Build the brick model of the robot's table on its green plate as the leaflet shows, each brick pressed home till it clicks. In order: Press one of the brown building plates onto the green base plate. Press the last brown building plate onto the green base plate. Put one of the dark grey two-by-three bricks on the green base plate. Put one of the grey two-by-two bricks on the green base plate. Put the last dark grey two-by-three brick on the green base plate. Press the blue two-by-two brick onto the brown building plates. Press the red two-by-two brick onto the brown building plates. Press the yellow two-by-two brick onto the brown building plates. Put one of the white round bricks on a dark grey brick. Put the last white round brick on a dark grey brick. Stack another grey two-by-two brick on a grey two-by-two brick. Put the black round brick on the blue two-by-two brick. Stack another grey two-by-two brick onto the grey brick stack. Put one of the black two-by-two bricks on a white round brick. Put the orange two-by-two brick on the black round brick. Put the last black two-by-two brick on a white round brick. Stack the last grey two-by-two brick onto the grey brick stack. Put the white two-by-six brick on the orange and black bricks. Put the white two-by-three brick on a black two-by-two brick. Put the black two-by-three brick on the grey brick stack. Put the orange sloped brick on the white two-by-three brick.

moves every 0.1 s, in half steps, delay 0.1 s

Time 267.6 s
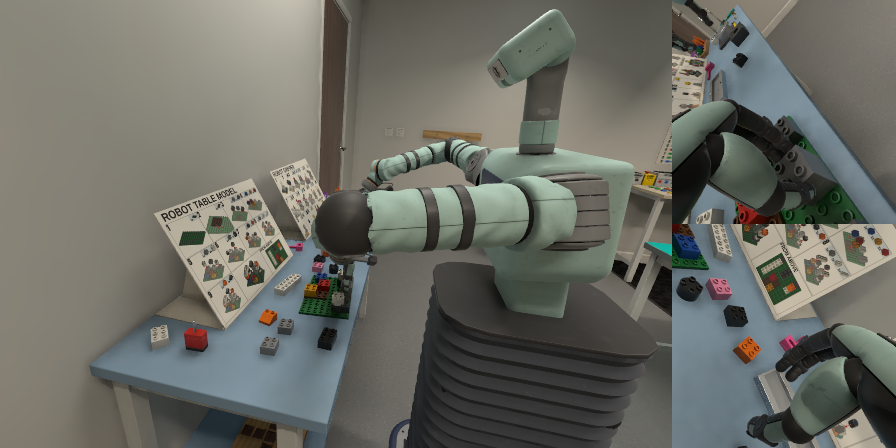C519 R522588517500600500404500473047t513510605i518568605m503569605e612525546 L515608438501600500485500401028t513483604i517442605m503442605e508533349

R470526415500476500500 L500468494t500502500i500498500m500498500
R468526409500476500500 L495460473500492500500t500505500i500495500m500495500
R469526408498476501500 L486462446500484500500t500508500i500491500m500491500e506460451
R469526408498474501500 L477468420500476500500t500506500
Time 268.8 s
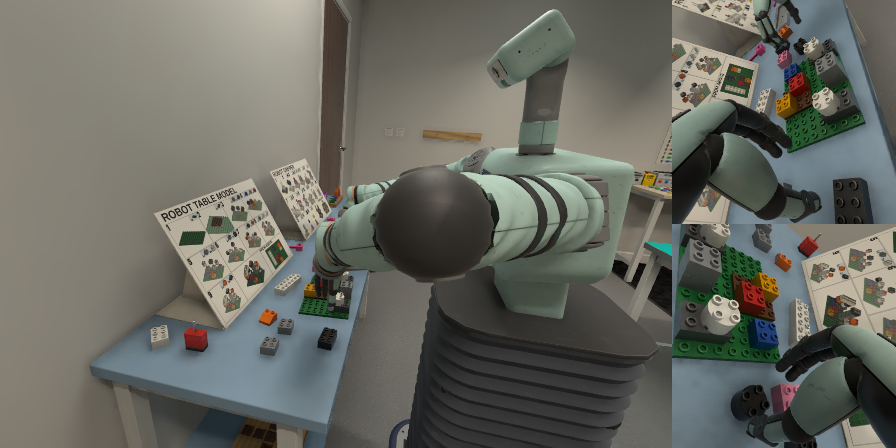C519 R506605475501600500423500436047t513510605i518568605m503569605e581556535 L500594394500600501533501406046t513490604i517432605m503431605e524517308

L470484400498468501500
L469482401498470501500i501500500
R502498499 L469482401500470500500
L469484401499468498500
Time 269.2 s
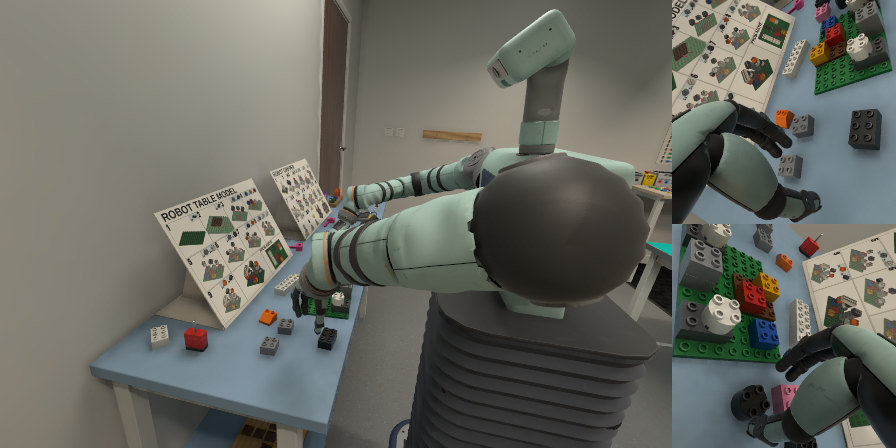C519 R506605475500600500423500436047t513510605i518568605m503569605e581556535 L493590372500600501554500416046t513490604i517432605m503431605e538513296

L470484402497468500500
L473484415498472501500
L478486430498478501500
L483488446498482501500
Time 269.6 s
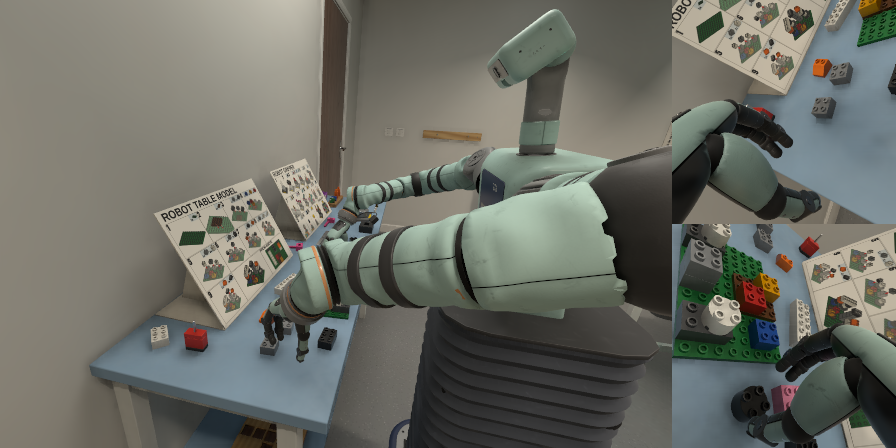C519 R506605474500600500423500436047t513510605i518568605m503569605e581556535 L486588351500600501572500431046t513490604i518432605m503431605e549510289

L490490464500488500500
L495494481500494500500
hold
hold
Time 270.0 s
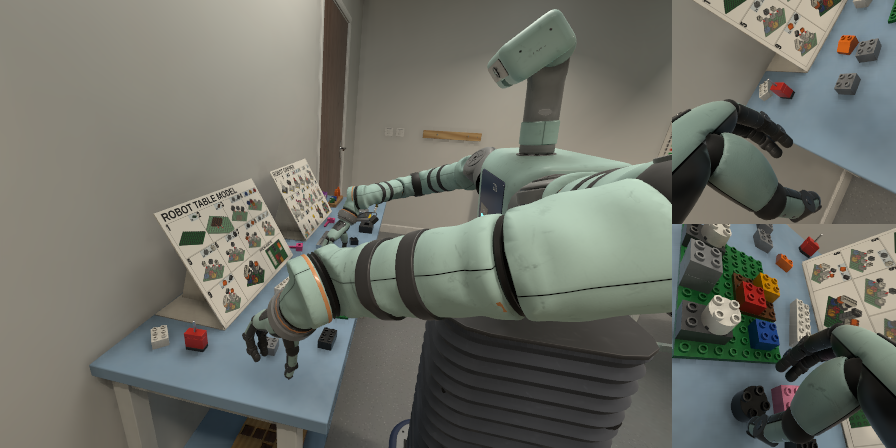C519 R506605474500600500423500436047t513510605i518568605m503569605e581556535 L483586342500600501579500438046t513490604i518432605m503431605e553509288

hold
L503496500
hold
R503498503
R502498506
hold
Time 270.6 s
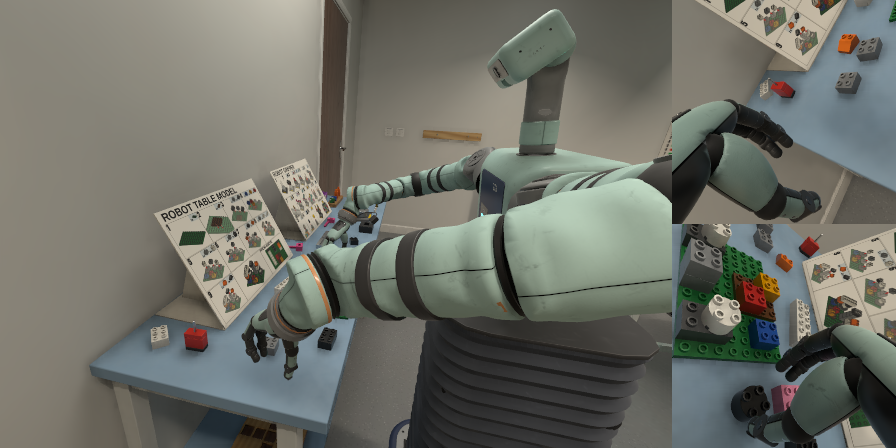C519 R506605475500600500423500436047t513510605i518568605m503569605e581556535 L483586342500600501579500438046t513490604i518432605m503431605e553509288

hold
hold
R502506499
R500518497498498501500
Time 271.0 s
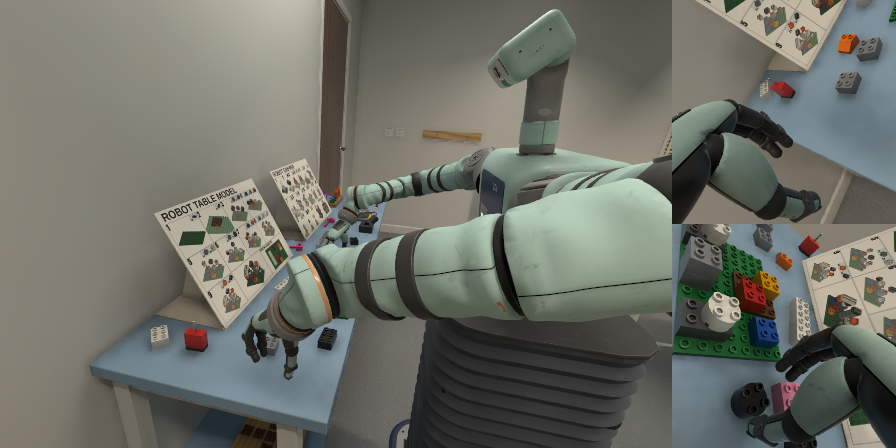C519 R506605475500600500423500436047t513510605i518568605m503569605e581556535 L483586342500600500579500438046t513490604i518432605m503431605e553509288

R502528499
R503534500
R503530500e504526489
R503520500
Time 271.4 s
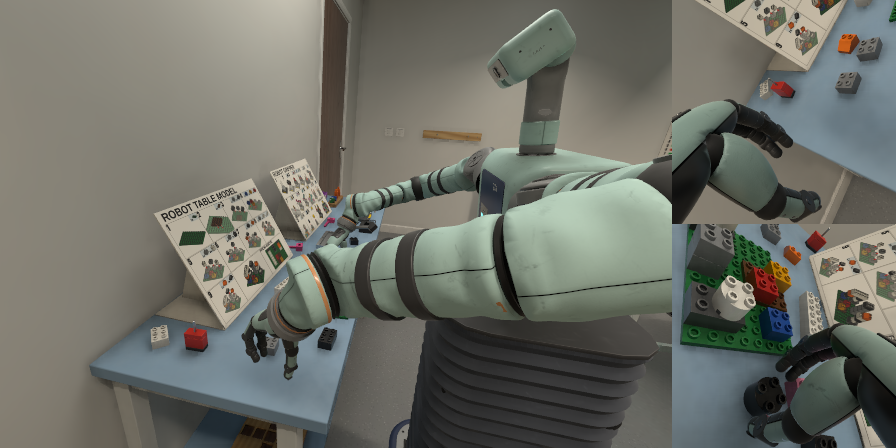C519 R506612475500600499424500435047t513510605i518568605m503569605e582559534 L483586342500600500579500438046t513490604i518432605m503431605e553509288

R503510500
hold
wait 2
Rt500506500i500495500m500494500
Rm500490500
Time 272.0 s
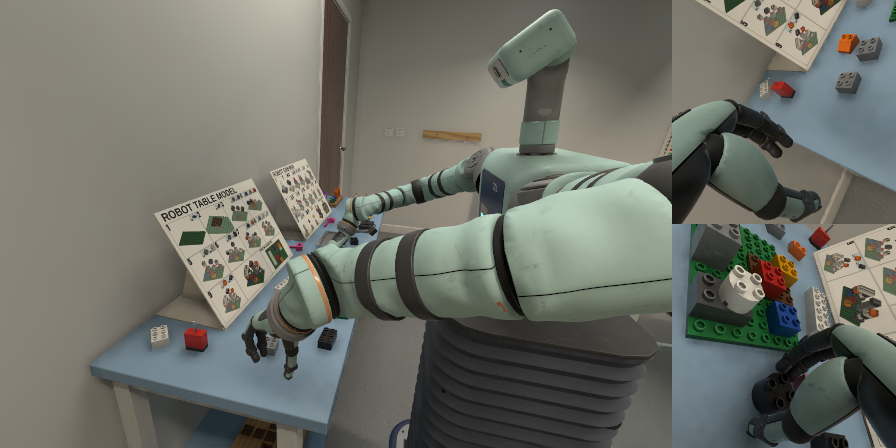C519 R506614475500600499424500435047t513510605i518568605m503569605e582562533 L483586342500600500579500438046t513490604i518432605m503431605e553509288

Ri500495500m500495500
Rt500504500i500495500m500495500
Rt500504500i500495500
Rt500504500
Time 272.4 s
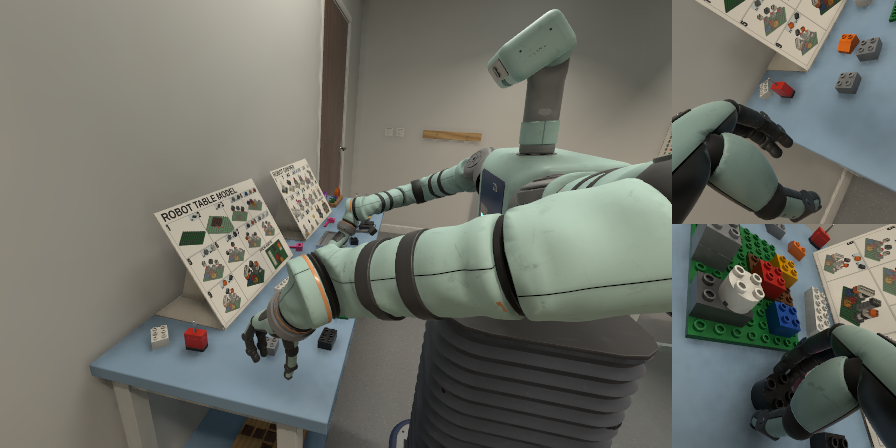C519 R506614475500600500424500435034t513515605i518562605m503561605e582562533 L483586342500600500579500438046t513490604i518432605m503431605e553509288

hold
Rt501510498i500494499m500496499
Rt501515496i500490497m500494498
Rt501513497i500491498
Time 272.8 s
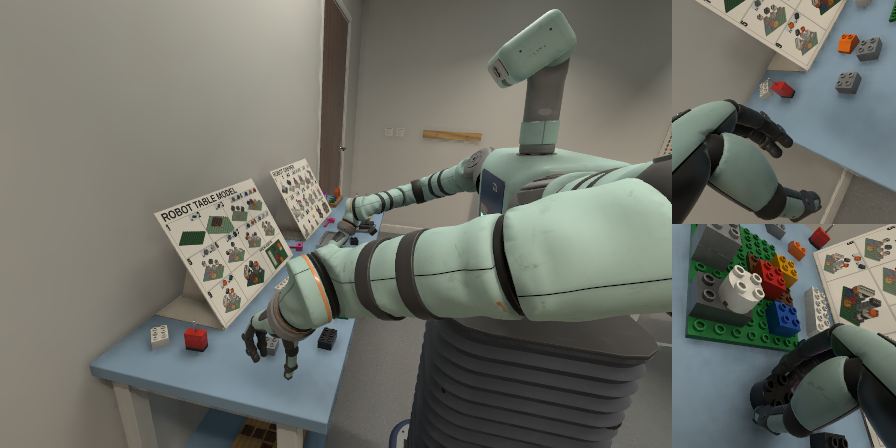C519 R506614475500600500424500435027t513519604i518559605m503558605e582562533 L483586342500600500579500438046t513490604i518432605m503431605e553509288

Rt500511498m500495499
Rt500509498i499494499
Rt500508498i499495499m500496499
Rt500506499i500496499m500497499
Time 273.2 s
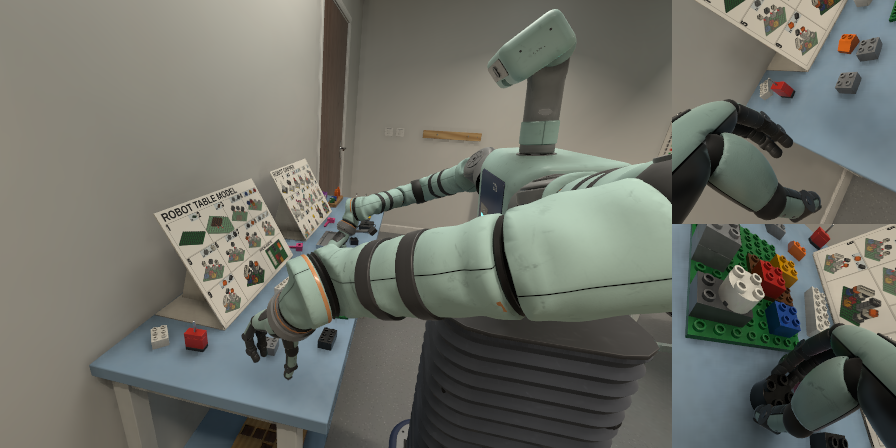C519 R506614475500600500424500435026t513519604i518558605m503558605e582562533 L483586342500600500579500438046t513490604i518432605m503431605e553509288

R502490499t500504499i500497499m501498499
R500476497i500498500
R494466487501506502500t500503500m500499500
R487462469500516500500t500505500
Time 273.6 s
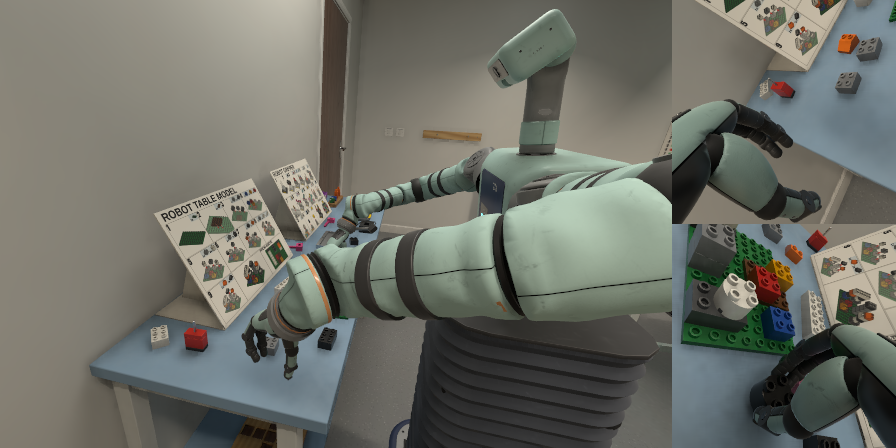C519 R505611474500600500423500436027t513518604i518558605m504558605e582561533 L483586342500600500579500438046t513490604i518432605m503431605e553509288

R478458453500522500500t500505499i500497499
R472456439500528500500t500504499i500498499
R473458437498528501500t500503499
R475464445498526501500i500499500
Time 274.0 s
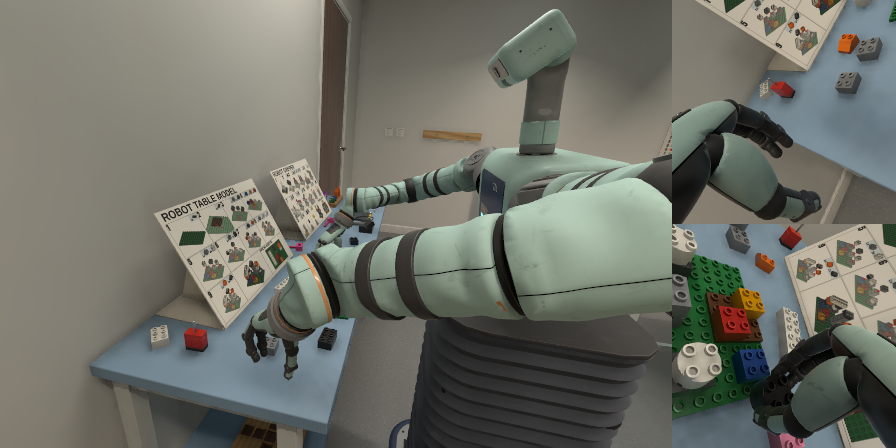C519 R500603463500600500413500450027t513519604i518558605m503558605e574560528 L483586342500600500579500438046t513490604i518432605m503431605e553509288

R482480460500518500500t500504500i500498500
R492500478501510502500t501506499i500496499m501497499
R498508491
R502504499500502500500
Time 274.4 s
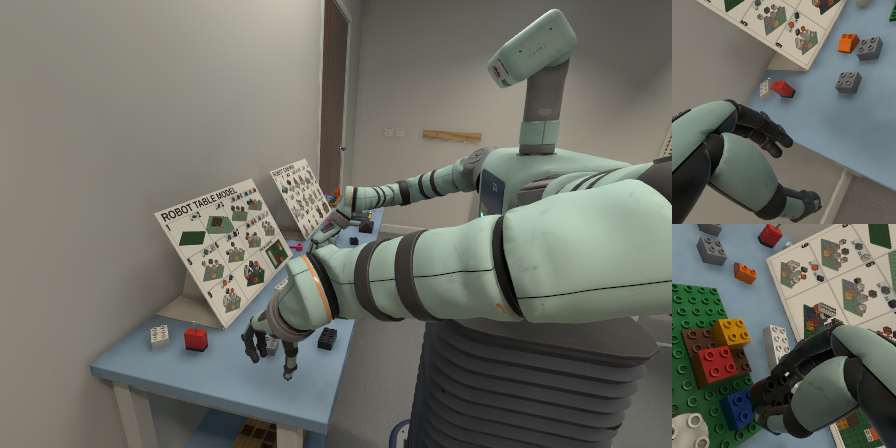C519 R496600455499600500408500461027t513519605i518558605m503558605e566562522 L483586342500600501579500438046t513490604i518432605m503431605e553509288

Ri499498500
Rt500505499
Ri499497499
R503504500501498502500
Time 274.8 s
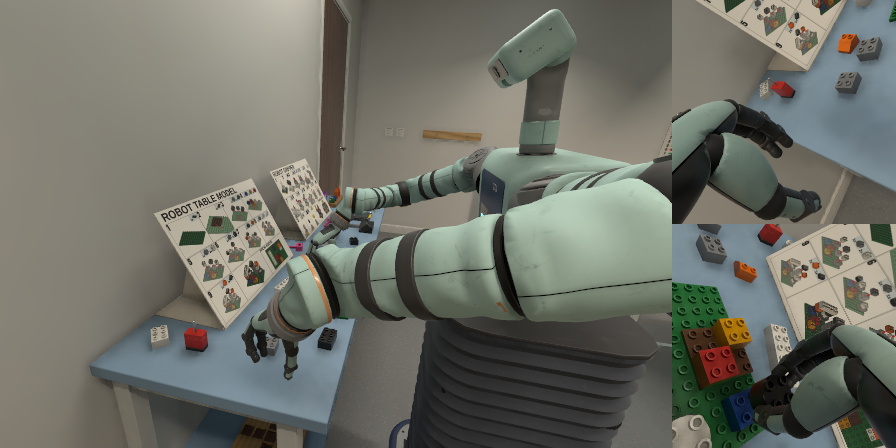C519 R496601455500600500408500462027t513519604i517558605m504558605e565562521 L483586342500600501579500438046t513490604i518432605m503431605e553509288

R504518502501496502500i500497499
R503524503501494502500t500506499i500497500
R501518502t500507499i500496500
R503512500
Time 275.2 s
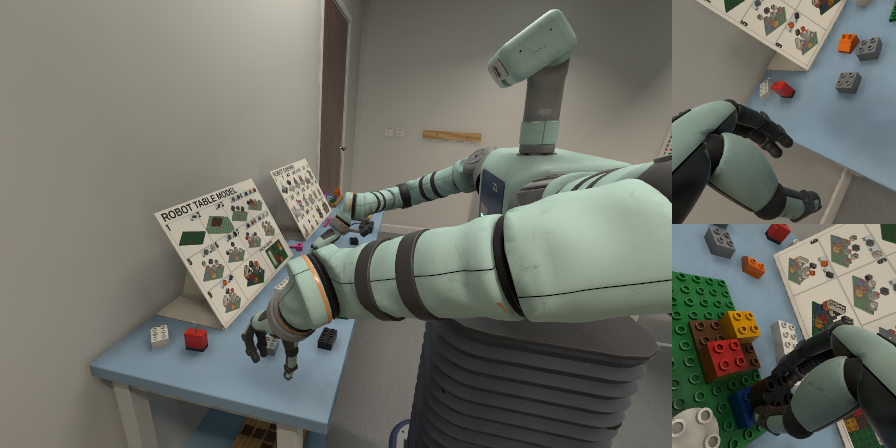C519 R496605455499600501409500459027t513518604i518558605m504558605e566564521 L483586342500600501579500438046t513490604i518432605m503431605e553509288

R504508499
R504506499t500505499i500497499
R504502505t500504499i500498499
R501498507t500503500i500499500m500498500
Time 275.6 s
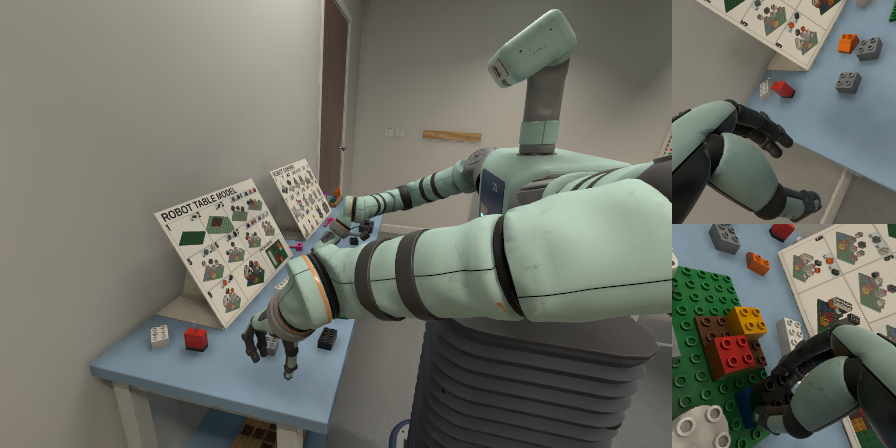C519 R497607455499600501409499459027t513518604i518558605m504558605e567566520 L483586342500600501579500438046t513490604i518432605m503431605e553509288

R498498504
R497498500t500507499i500497499
R502498496t500506499i500497499
Rt500505499i500499499
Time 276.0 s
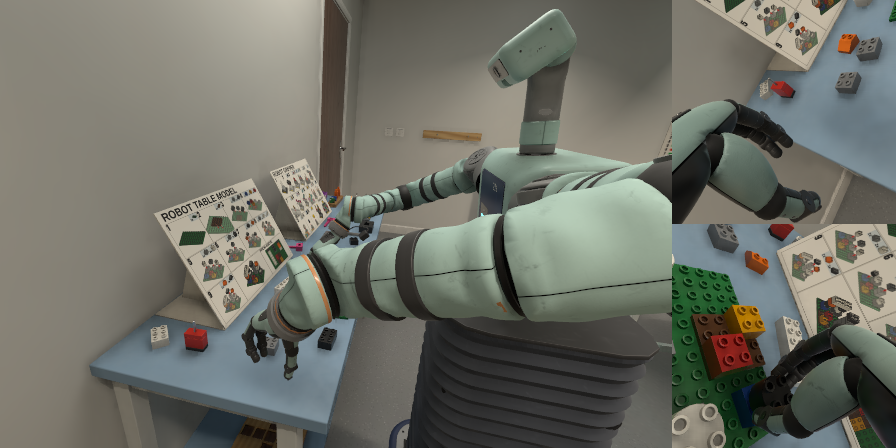C519 R496607455499600501409499459027t513518605i518557605m504557606e567565520 L483586342500600500579500438046t513490604i518432605m503431605e553509288

R503498500t501503499i500499500m500499499
R504498502
Rt501504499
Rt501507499i499496499m500497499
Rt501510499i499494499m500496499
hold
R501498502t502517496i500489497m500493498
Rt503526492i500483495m500490497
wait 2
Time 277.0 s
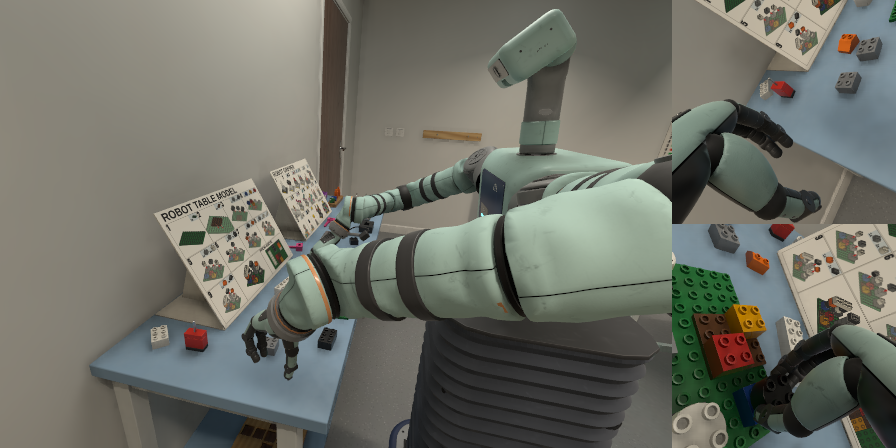C519 R496607455499600501409499459024t513520604i519557605m503557605e567566520 L483586342500600501579500438046t513490604i518432605m503431605e553509288

Rt503523492i499486495
Rt502521493i499488496m501492497
R503502500t502518495i499489497m501493498
R503506500t502517495i499490497m501494498
R503510500t502517496
R503514500t502516496i499491498
R503514503t502518495i499490497
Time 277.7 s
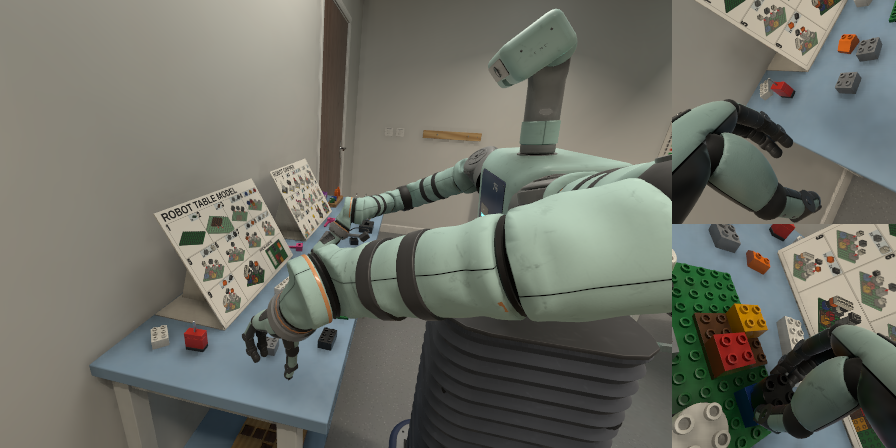C519 R496608455499600501409499459025t513519604i518557605m504557605e567566520 L483586342500600501579500438046t513490604i518432605m503431605e553509288

R503512503t502520495i499489497m500493498
R503508500i499488497
R503502500t503523493i499486496m500492497
R503498500
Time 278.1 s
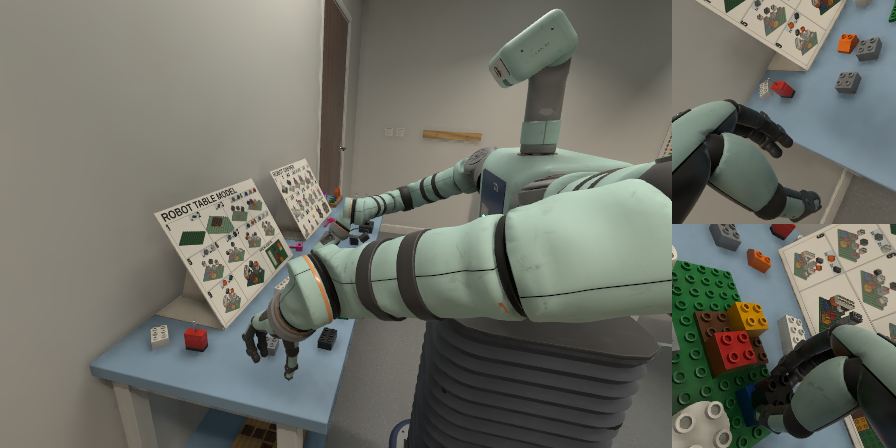C519 R496608455499600501409499459025t513520604i518557605m503557605e567566520 L483586342500600501579500438046t513490604i518432605m503431605e553509288

hold
Rt503522493i499487496
R504500502
Rt503521494i499488496m501492498
Rt501510498i500493499m500496499 L502498506500502500500
Rt500499500i500499500m500499500 L500500513500508500500
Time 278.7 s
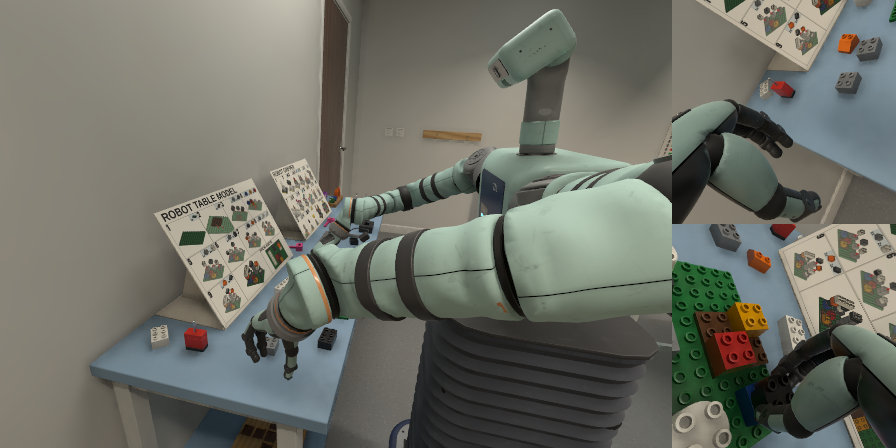C519 R496608455499600501409499459025t513520604i518557605m503557605e567566520 L483586342500600501579500438046t513490604i518432605m503431605e553509288

Rt500499500i500501500m500501500 L497504521500514500500
R501500502t500498500i500501500m500501500 L495508531498520501500
R501492502t500498500i500502500m500502500 L494510539498526501500e461506519
R504476502t500498500i500502500m500503500 L491512545500530500500
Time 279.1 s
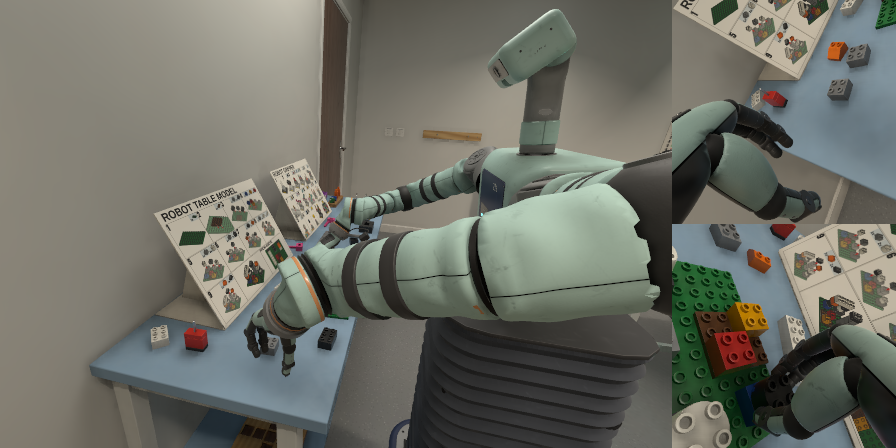C519 R496608455499600501409499459029t512518604i518559605m503559605e567566520 L482588347500600500572500430046t513490604i518432605m503431605e549511289

R503456503500502500500t500492500i500508500m500509500 L489514549500532500500
R503436503t500493500i500509500 L492516549500534500500
R509424514500504500500 L492516549500534500500
R517418533500506500500i500503500m501503500 L489514549500534500500
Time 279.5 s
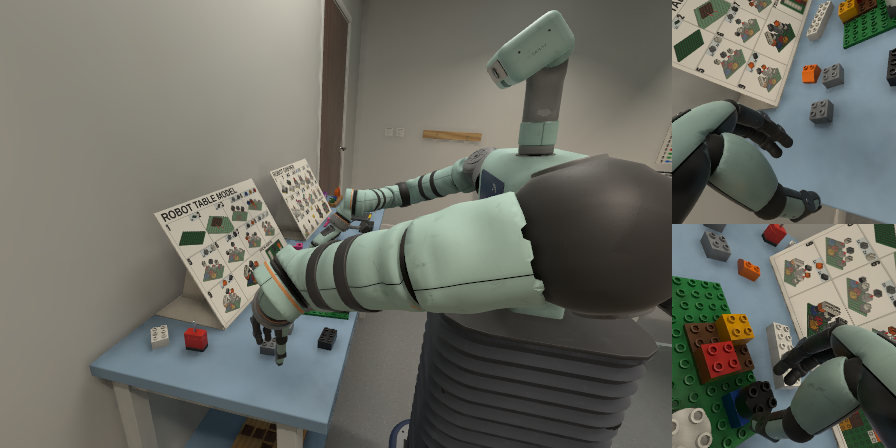C519 R496600456499600501409499459042t512512604i518566606m503566606e565562522 L479592357501600500553499415046t513490604i518432605m503431605e540514295

R524428556499508498500 L490514550500534503500
R533452577499508498500 L493514550500534503500
R538474588500506500500 L492514549500532500500
R540492594499506498500 L492516549500532500500
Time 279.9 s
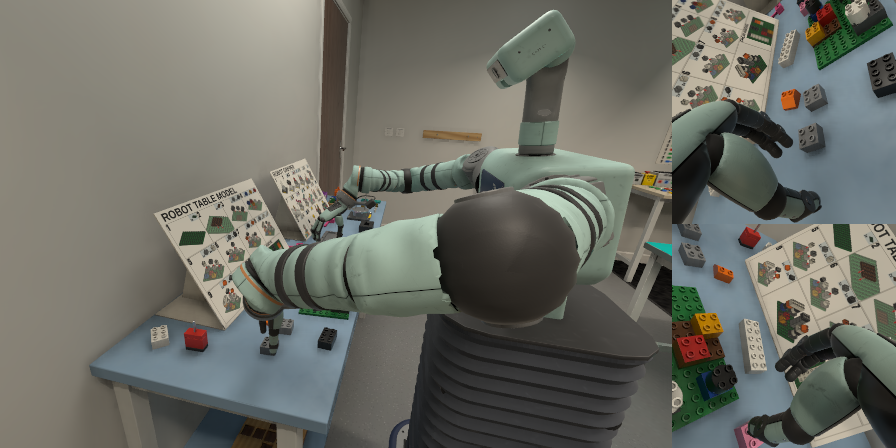C519 R501586467499600501406499465047t512510604i518569606m504569605e571551531 L476596368500600500528500404046t513490604i518432605m503431605e530520301

R539500596499508498500 L492516549500534500500
R539502596499508498500 L490516547500534500500
R540502594500508500500 L491516545501530502500e466528547
R540500594500508500500 L493514538500526503500e471522546
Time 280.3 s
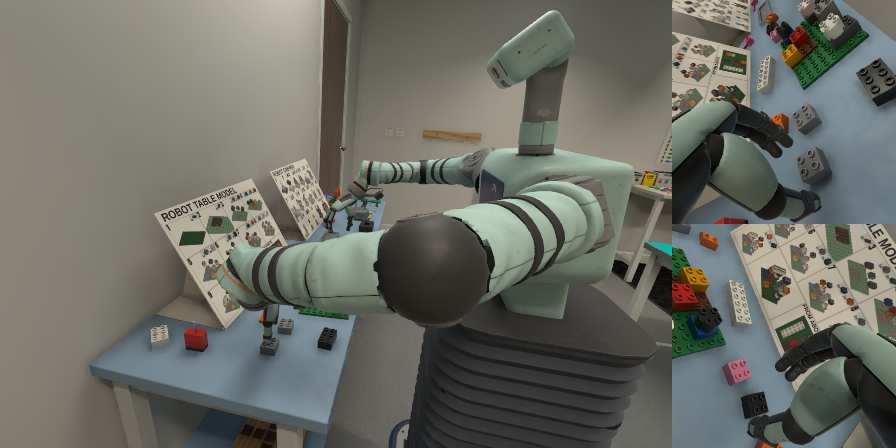C519 R509585488499600500405499470047t512510604i518569606m504569605e590544541 L474600378501600500503500400046t513490604i518432605m503431605e522528310

R542500593500506500500e573456515 L496512527498520501500
R541502591502506499500e569458510 L499516517500512500500
R535502585500508497500e558452506 L501514507501506502500
R531498574499506498500e543456501
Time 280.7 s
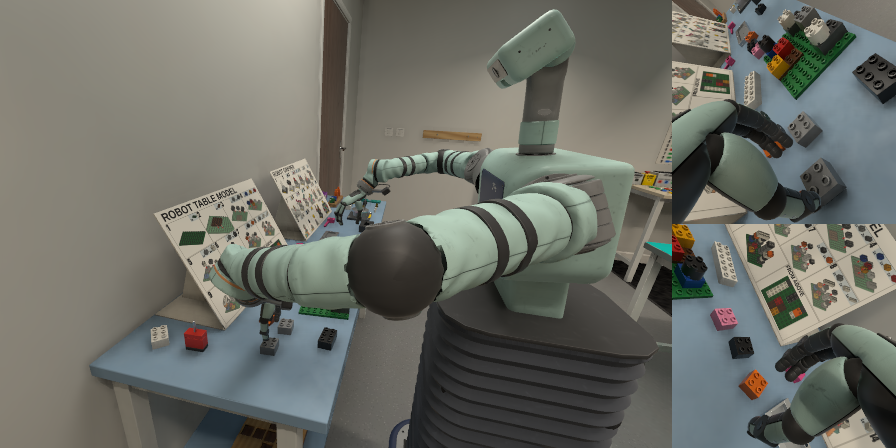C519 R518586509499600500403499475047t512510604i518569606m504569605e608534546 L472604385501600500487500401046t513490604i518432605m503431605e517533318

R525498557500504500500e531468500 L500500497500500500500
R519498541e516474497
R513500525500502500500e506486498 L502498499
hold
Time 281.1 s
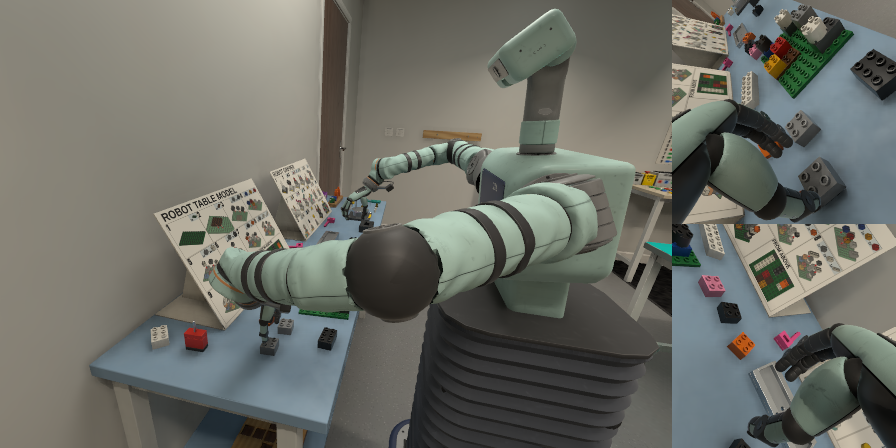C519 R524586522499600499403499478047t512510604i518569606m504569605e615524545 L472605385500600500486500401046t513490604i518432605m503431605e517534318

hold
hold
hold
hold
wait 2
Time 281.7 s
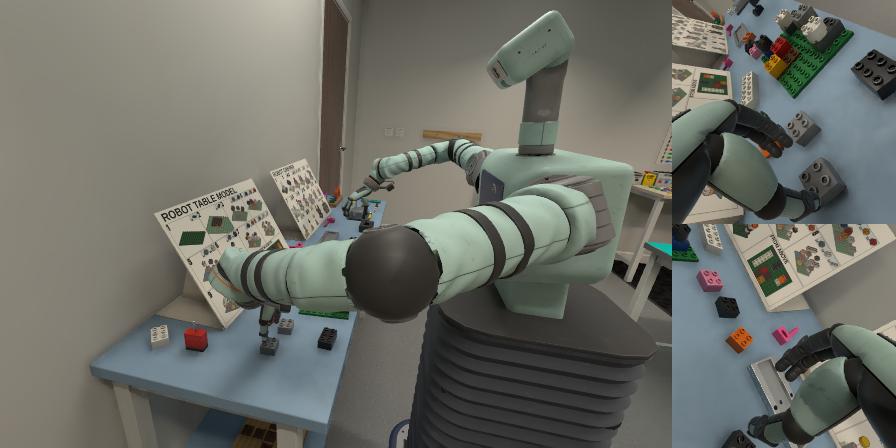C519 R524586523499600499402499478047t512510604i518569606m504569605e616523545 L472605385500600500486500401046t513490604i518432605m503431605e517534318

R503498497
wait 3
L503506497
L503518497501502502500
R502496499 L503528497
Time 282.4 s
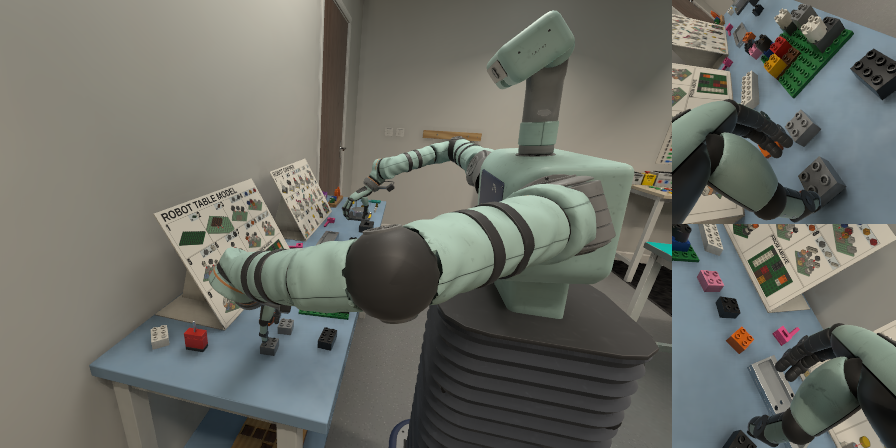C519 R524587523499600499402499478047t512510604i518569606m504569605e616523545 L472606385500600500486500401046t513490604i518432605m503431605e517534318

L503534497
L502530499
L502520499
L503508500498500501500
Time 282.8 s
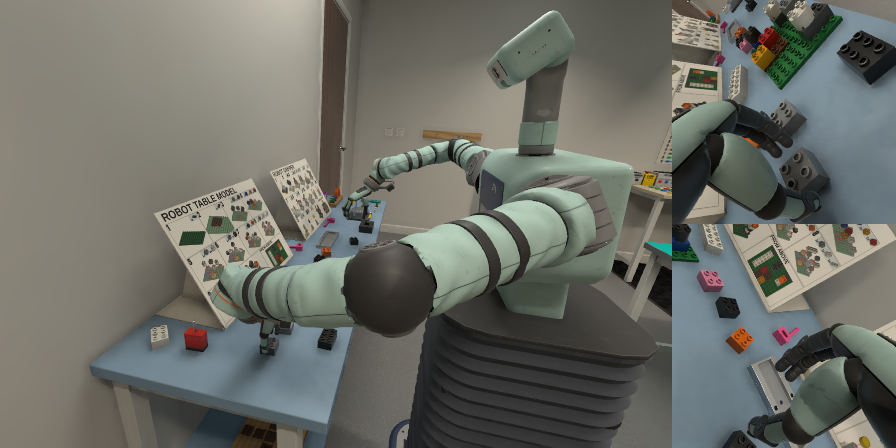C519 R524586523499600499402499478047t512510604i518569606m504569605e616523545 L472613385500600500485500401046t513490604i518432605m503431605e517539319

hold
L502498499
hold
Lt500497500i500503500m501503500
Lt500495500i500505500m501505500
